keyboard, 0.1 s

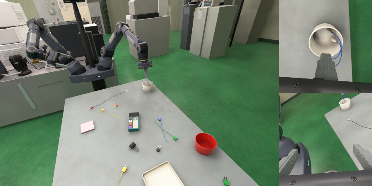R -596 315 1008, 86 45 25, 10 33 -94, 110. L 19 474 969, 9 99 -14, 99 -8 9, 0. Base. Camera 601, -4 54 84, 100 8 0

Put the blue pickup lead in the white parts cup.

L> a1 f2 w1 e2
